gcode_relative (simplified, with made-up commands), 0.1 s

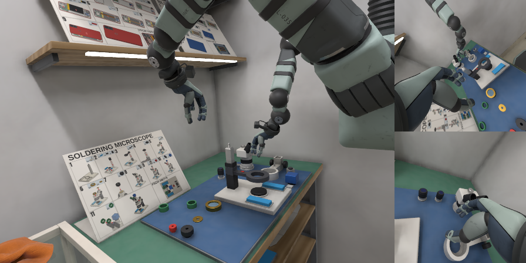R 473 -177 133, 21 24 -95, 73 -68 -1, 44, tips 13 11 105, 20 68 106, 5 68 105, -8 34 55. L 471 194 344, 0 0 -100, -8 100 0, 42, tips 13 -12 104, 20 -67 105, 5 -67 105, -8 -34 55. Base. Camera 41 677 420, 65 -74 -18, -76 -65 -11

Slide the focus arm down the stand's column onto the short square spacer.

T1 G91 G1 X-3.0 Y-12.2 Z-0.2 A-1.2 B1.2 C-3.9 S45.9
T2 G91 G1 X0.0 Y0.0 Z0.0 A0.0 B0.0 C0.0 S42.6
